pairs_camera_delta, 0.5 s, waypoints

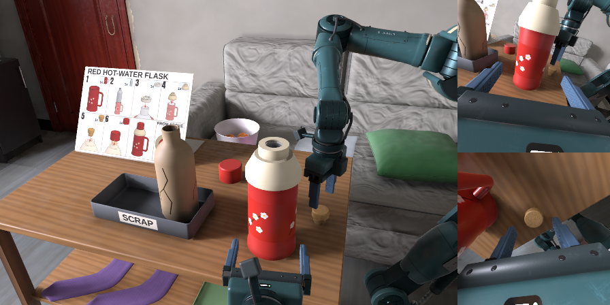R 224 103 862, 4 87 49, 66 -39 64, 67. L 72 175 644, 16 -43 89, 99 5 -15, 110. Base. Camera 596, -4 -87 -48

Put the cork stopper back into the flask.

R: position x=+1 y=+40 z=+23 rotation rx=+0.0 ry=+0.1 rz=+0.0 | L: position x=+0 y=+0 z=+0 | base forward=+0 left=+0 turn_left=+0.0
